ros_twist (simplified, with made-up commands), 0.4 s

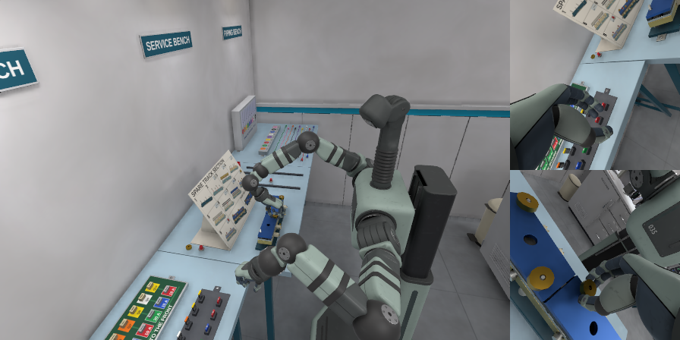R 440 -46 87, -1 0 -100, -98 -18 1, 19, tips 12 24 104, 20 56 105, 6 54 105, -8 34 54. L 428 374 152, 0 0 -100, -90 43 0, 24, tips 13 -21 104, 19 -57 105, 5 -57 105, -8 -34 55. Base. Camera 234 893 842, 26 -84 -48, -96 -26 -6

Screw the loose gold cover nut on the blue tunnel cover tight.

right_twist: {linear: {x: -0.001, y: -0.001, z: 0.000}, angular: {x: -0.01, y: 0.00, z: -1.76}}
right_gripper: {position: 0.002}
right_thumb: {thumb_x: 0.001, thumb_y: 0.016, thumb_z: -0.007}
right_index: {index_x: -0.001, index_y: -0.011, index_z: -0.004}
right_middle: {middle_x: -0.001, middle_y: -0.011, middle_z: -0.004}
right_ring: {ring_x: 0.000, ring_y: 0.000, ring_z: -0.006}
left_twist: {linear: {x: 0.001, y: 0.000, z: 0.000}, angular: {x: 0.00, y: 0.00, z: 0.00}}
left_gripper: {position: 0.024}
left_thumb: {thumb_x: 0.000, thumb_y: 0.000, thumb_z: 0.000}
left_index: {index_x: 0.000, index_y: 0.000, index_z: 0.000}
left_middle: {middle_x: 0.000, middle_y: 0.000, middle_z: 0.000}
left_ring: {ring_x: 0.000, ring_y: 0.000, ring_z: 0.000}
cmd_vel: {linear: {x: 0.000, y: 0.000}, angular: {z: 0.000}}
